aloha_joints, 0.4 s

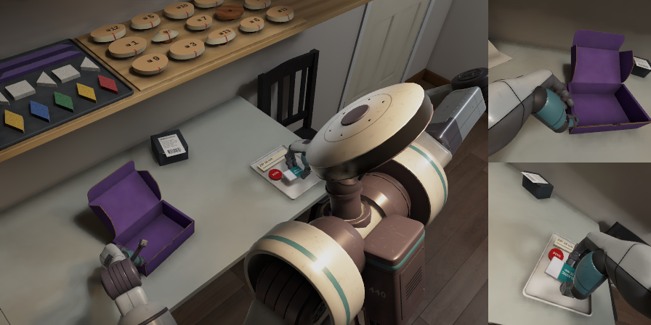R joints 35 97 -51 133 24 -45 84, 471 -449 874, 0 0 -100, 98 -18 0, 45, tips 22 23 153, 30 89 155, 6 88 154. L joints 16 25 7 126 42 -76 42, 576 238 882, 7 -61 -79, -96 -25 11, 22, tips 26 -36 153, 30 -77 153, 6 -79 153. Torso joints 492. Base. Camera -150 662 2087, 45 -56 -69, -74 -67 7
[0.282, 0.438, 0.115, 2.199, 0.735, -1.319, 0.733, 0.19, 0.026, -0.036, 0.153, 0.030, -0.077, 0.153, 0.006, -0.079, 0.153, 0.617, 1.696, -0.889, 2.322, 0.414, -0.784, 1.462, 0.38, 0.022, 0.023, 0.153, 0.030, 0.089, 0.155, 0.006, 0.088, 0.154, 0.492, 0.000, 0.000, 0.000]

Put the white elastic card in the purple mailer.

[0.277, 0.428, 0.100, 2.186, 0.710, -1.297, 0.722, 0.06, 0.022, -0.041, 0.152, 0.029, -0.077, 0.153, 0.006, -0.080, 0.154, 0.652, 1.578, -0.794, 2.361, 0.516, -0.941, 1.333, 0.26, 0.022, 0.034, 0.151, 0.030, 0.082, 0.153, 0.006, 0.085, 0.153, 0.491, 0.000, 0.000, 0.000]
